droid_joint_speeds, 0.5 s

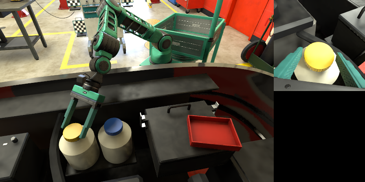R joints 30 52 70 87 43 -4 150, 1116 -5 949, 76 8 -64, 10 -99 -1, 85. Camera 1272 414 1469, -61 -44 -66, -57 82 -2

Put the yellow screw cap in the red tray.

[-0.64, 0.11, -0.21, -0.53, 0.91, -0.14, 0.74, 0.33]
